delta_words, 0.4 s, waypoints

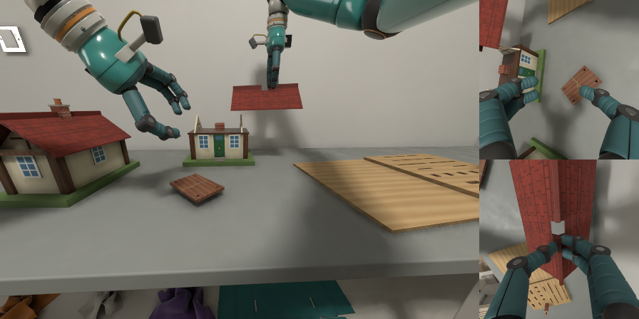R 112 -75 583, 0 100 4, 9 -4 100, 2, tips 0 -10 145, 12 10 146, -12 9 146. L -115 23 311, 48 72 50, 8 54 -84, 59, tips 0 39 137, 12 -38 138, -12 -38 138. Base. Head -46 18. Camera 187, 0 31 95, 100 0 0

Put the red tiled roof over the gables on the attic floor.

R up 1 near 1 tipaway 0 close 2t500523487i500481491m500483492 L right 0 tipaway 0 close 1t500499500i500500500m500501500 B551528577
